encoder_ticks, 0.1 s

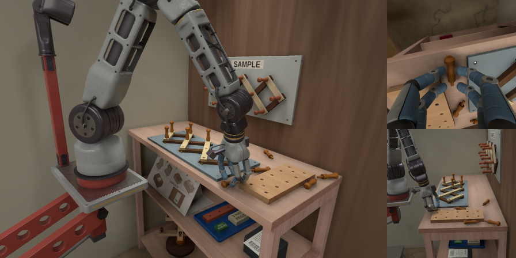R joints 59 22 126 28 32 -156, 572 -346 28, 23 9 -97, 28 95 16, 21, tips 19 -19 147, 18 18 147, -18 18 146, -18 -17 146. Torso joints 375. Base. Camera 18 -700 371, 69 67 -28, 70 -71 2
2724,2303,3484,2366,2413,271,21,19,-19,147,18,18,147,-18,18,146,-18,-17,146,375,0,0,2048

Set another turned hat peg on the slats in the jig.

2706,2287,3498,2258,2399,365,21,19,-18,147,18,18,146,-18,18,146,-18,-22,147,375,0,0,2048
